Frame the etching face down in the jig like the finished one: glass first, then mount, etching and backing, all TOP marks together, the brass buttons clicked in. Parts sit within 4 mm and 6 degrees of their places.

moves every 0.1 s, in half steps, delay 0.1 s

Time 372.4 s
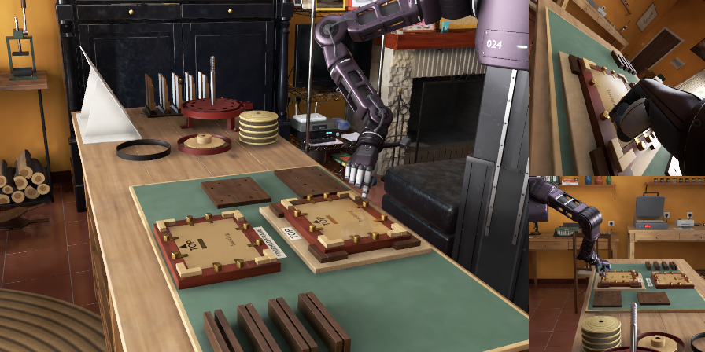C521 R558624553490597476461474412000t518537567i515539604m505537563r492534556l481532550e547542626

R429484538i500501501
R421494542
R425502537
R440508531
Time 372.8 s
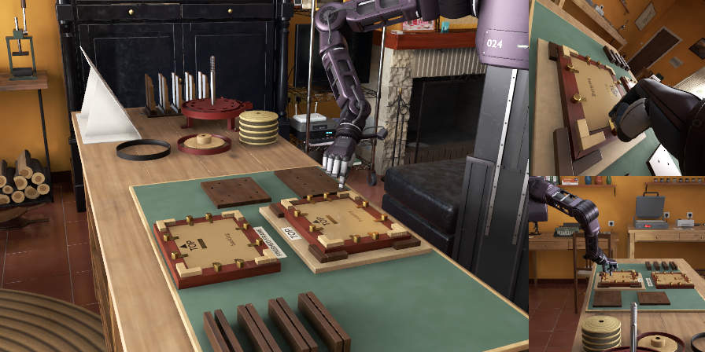C521 R543623560490597476461474412000t518537567i515540604m505537563r492534556l481532550e548535634

R466512518
R487514506
R501516498
R503514497
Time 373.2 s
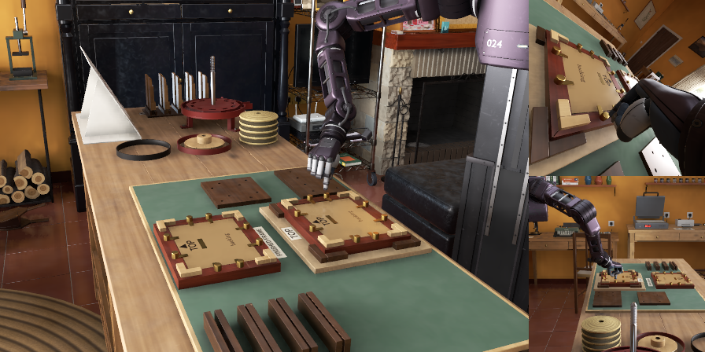C521 R539625563490597476461474412000t518537567i515540605m505537563r492534556l481532550e548536635

R503518499
R502520501
R504526501
R502530501i499501500e498512487
